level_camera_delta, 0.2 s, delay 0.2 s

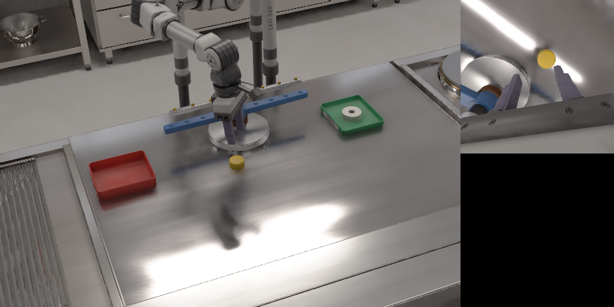R -32 1063 1508, 11 99 -4, -36 0 -93, 54. Camera 1152, -3 60 80, 100 4 0

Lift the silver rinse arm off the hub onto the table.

R499479511497535495500
